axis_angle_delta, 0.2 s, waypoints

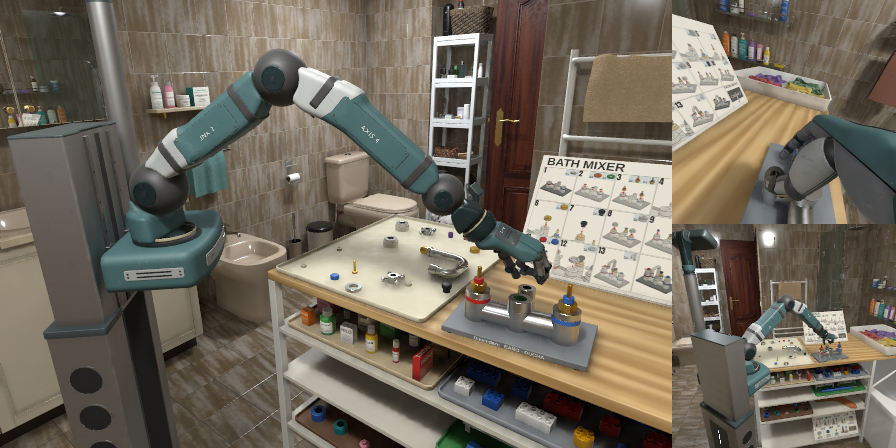R 770 -166 981, 40 31 -86, 67 -74 5, 17, tips 15 24 125, 15 69 125, 7 43 74. Base. Camera 358 -923 1359, 6 95 -31, 100 -8 -4

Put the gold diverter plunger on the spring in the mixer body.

position: 0.1 0.1 0.2; rotation: -0.08 0.93 0.35 3.3; gripper: 1.7; thumb: 0.0 -0.1 0.0; index: 0.0 0.0 -0.1; middle: 0.0 0.0 0.0
base: 0.0 0.0 0.0
